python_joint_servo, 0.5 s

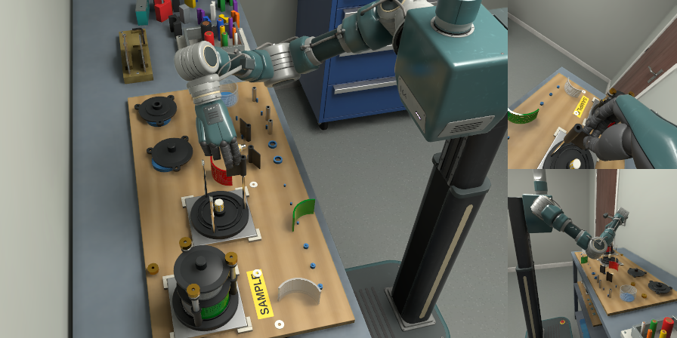R joints 48 25 -32 97 86 -97 -36, 488 -21 218, -14 8 -99, -2 100 8, 0, tips 15 42 124, 24 55 125, 5 54 125, -10 43 56, -22 41 51. Torso joints 791. Base. Camera 627 813 1088, -15 -67 -73, -97 22 0
arm.servo_j([0.846, 0.441, -0.565, 1.688, 1.503, -1.701, -0.630])
arm.gripper.move(0.000)
arm.move_thumb(0.015, 0.042, 0.124)
arm.move_index(0.024, 0.055, 0.125)
arm.move_middle(0.005, 0.054, 0.125)
arm.move_ring(-0.010, 0.043, 0.056)
arm.move_little(-0.022, 0.041, 0.051)
torso.move(0.791)
base.move(0.000, 0.000, 0.000)

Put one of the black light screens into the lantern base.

arm.servo_j([0.826, 0.443, -0.572, 1.686, 1.490, -1.685, -0.648])
arm.move_thumb(0.017, 0.060, 0.117)
arm.move_index(0.022, 0.046, 0.122)
arm.move_middle(0.005, 0.045, 0.121)
arm.move_ring(-0.010, 0.042, 0.056)
arm.move_little(-0.021, 0.041, 0.052)
